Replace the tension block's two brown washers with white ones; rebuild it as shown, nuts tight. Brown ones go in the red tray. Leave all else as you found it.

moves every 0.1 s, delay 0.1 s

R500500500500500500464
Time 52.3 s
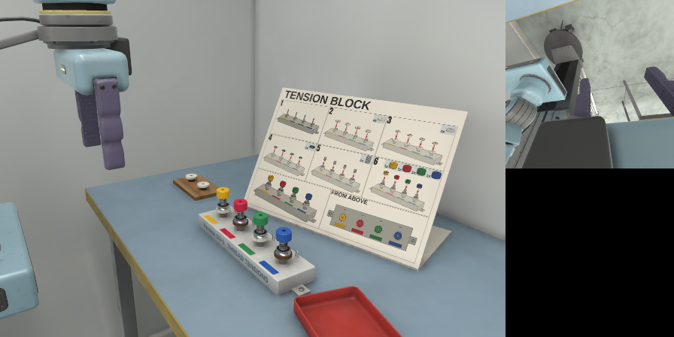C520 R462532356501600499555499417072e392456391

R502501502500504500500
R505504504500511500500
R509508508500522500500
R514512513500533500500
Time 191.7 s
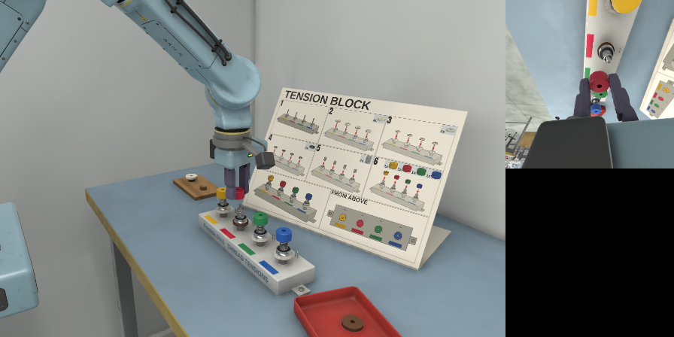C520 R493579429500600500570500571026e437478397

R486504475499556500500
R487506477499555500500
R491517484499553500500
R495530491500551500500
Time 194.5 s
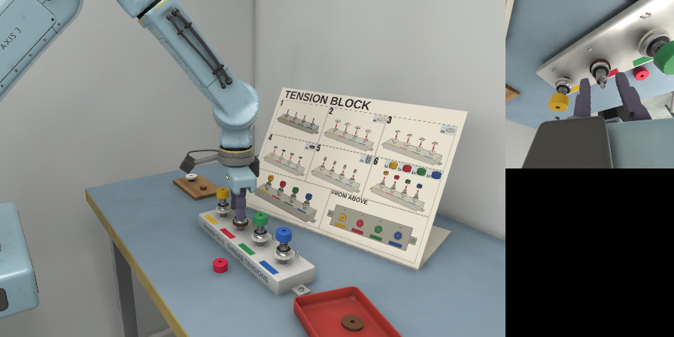C520 R495591442500600500527500404035e439482426

hold
hold
hold
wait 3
R500503500
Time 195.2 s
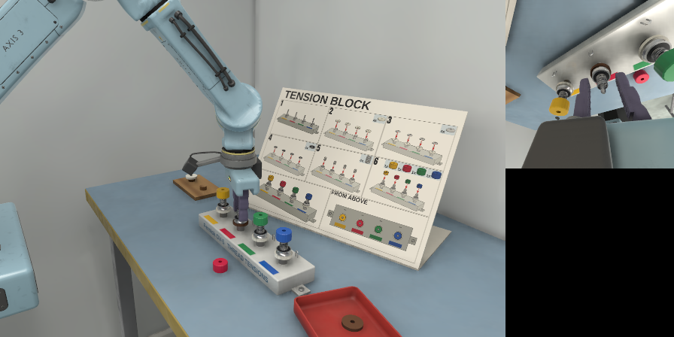C520 R496591442500600500527500404035e440483426

R501505499
R501505497
R501503496
R501502497
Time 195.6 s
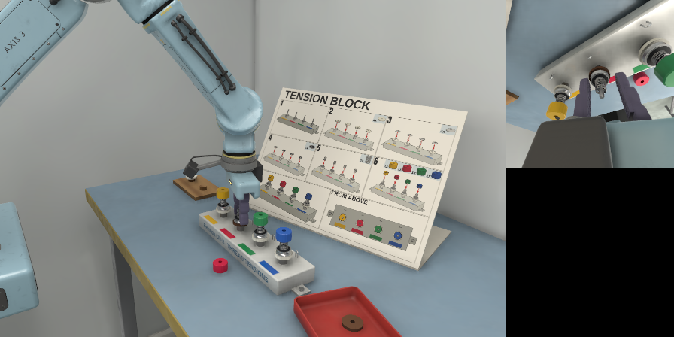C520 R496593442500600500527500404035e441484426

hold
hold
R500500499500501500490
hold
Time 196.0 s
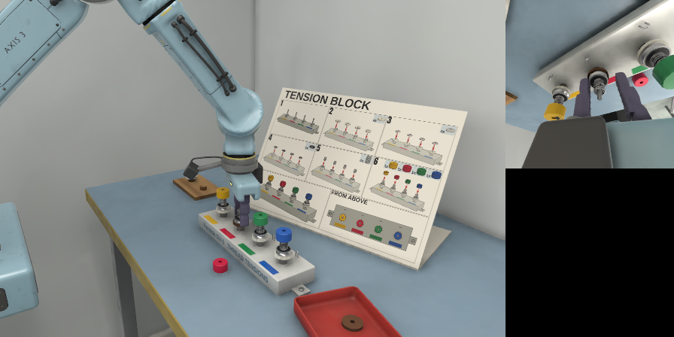C520 R496593441500600500527500404035e442484426

hold
hold
R500500500500500500475
hold
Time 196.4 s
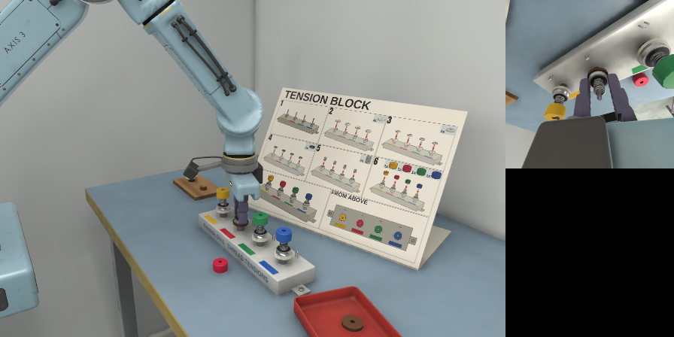C520 R496593441500600500526500404025e442484426

hold
hold
hold
hold
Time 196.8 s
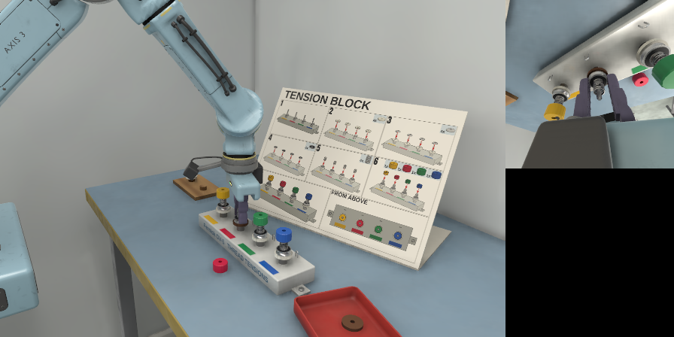C520 R496593441500600500526500404023e442484426

R500495500
R500490500
R500484500
R500480500
